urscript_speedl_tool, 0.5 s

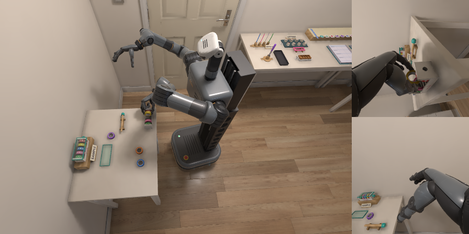R -308 818 880, -28 61 -74, -96 -21 20, 96, tips 17 -13 122, 29 106 124, 6 107 125, -18 107 121. L -161 1043 650, 3 62 -78, 98 15 15, 24, tips 16 -18 123, 26 -71 125, 6 -45 63, -14 -42 57. Base. Camera 1105, 3 86 51, 100 -3 0

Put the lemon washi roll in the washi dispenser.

speedl(in_tool([0.000, 0.000, 0.000, 0.00, 0.00, 0.00]), a=5) # right
rq_move(0) # right
set_thumb([0.000, 0.000, 0.000]) # right
set_index([0.000, 0.000, 0.000]) # right
set_middle([0.000, 0.000, 0.000]) # right
set_ring([0.000, 0.000, 0.000]) # right
speedl(in_tool([0.011, 0.000, 0.006, 0.01, -0.01, -0.01]), a=5) # left
rq_move(233) # left
set_thumb([0.000, 0.000, 0.000]) # left
set_index([0.000, 0.000, 0.000]) # left
set_middle([0.000, 0.000, 0.000]) # left
set_ring([0.000, 0.000, 0.000]) # left
set_base([0.000, 0.000, 0.000])
